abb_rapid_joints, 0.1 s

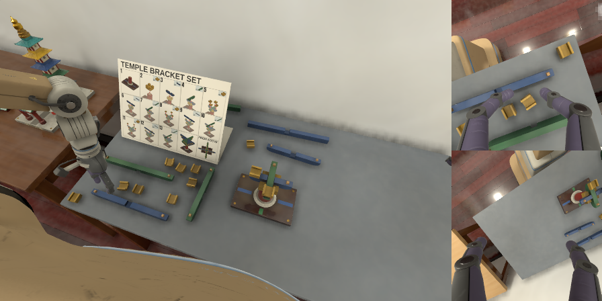R joints 135 39 -115 110 -84 34 95, 353 -292 422, 0 0 -100, 49 87 -1, 126, tips 0 -74 146, 0 74 147. L joints 80 70 -121 98 -63 -6 13, 214 497 92, -22 5 -97, 25 97 0, 42, tips 0 29 146, 0 -29 147. Torso joints 603. Base. Head 23 54. Camera 83 30 702, 53 22 -82, 39 -92 0
T_ROB_R: MoveAbsJ [135.5,38.6,-114.9,110.5,-83.6,33.8,95.4], vmax, fine, tool0;
T_ROB_R: g_MoveTo 126.1;
T_ROB_R: Set_thumb [0.0,-74.4,146.1];
T_ROB_R: Set_index [0.0,73.7,146.7];
T_ROB_L: MoveAbsJ [80.5,69.7,-121.3,97.9,-62.8,-5.5,13.1], vmax, fine, tool0;
T_ROB_L: g_MoveTo 41.6;
T_ROB_L: Set_thumb [0.0,29.2,145.8];
T_ROB_L: Set_index [0.0,-29.0,146.8];
Set_torso [602.5];
Set_base [0.0,0.0,0.0];
Set_head [22.8,54.5];

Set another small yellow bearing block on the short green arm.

T_ROB_R: MoveAbsJ [135.5,38.5,-114.9,110.4,-83.6,33.8,95.4], vmax, fine, tool0;
T_ROB_L: MoveAbsJ [76.6,73.2,-121.6,87.1,-59.8,1.1,11.3], vmax, fine, tool0;
T_ROB_L: Set_thumb [0.0,28.8,145.7];
T_ROB_L: Set_index [0.0,-29.1,146.8];
Set_base [0.1,-0.1,0.0];
